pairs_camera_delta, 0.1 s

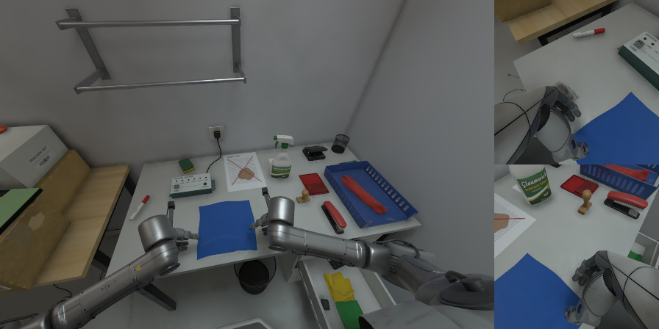R 45 250 723, -64 50 58, 74 22 63, 50, tips 13 18 134, 25 84 135, 7 84 135, -11 84 131. L -215 283 688, 57 35 75, 81 -42 -42, 49, tips 13 -18 134, 25 -83 136, 7 -83 136, -11 -84 131. Base. Head -11 43. Camera 1476, 0 -73 -68

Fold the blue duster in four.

R: position x=-2 y=-6 z=+2 rotation rx=+2.5 ry=-4.1 rz=-5.2 grip=+11 thumb thumb_x=-1 thumb_y=-7 thumb_z=+0 index index_x=+0 index_y=+7 index_z=+0 middle middle_x=+0 middle_y=+7 middle_z=+0 ring ring_x=+0 ring_y=+7 ring_z=+0 | L: position x=+0 y=-6 z=+3 rotation rx=+2.0 ry=+3.7 rz=+5.5 grip=+10 thumb thumb_x=-1 thumb_y=+6 thumb_z=+0 index index_x=+0 index_y=-7 index_z=+0 middle middle_x=+0 middle_y=-7 middle_z=+0 ring ring_x=+0 ring_y=-7 ring_z=+0 | base forward=+0 left=+0 turn_left=+0.0
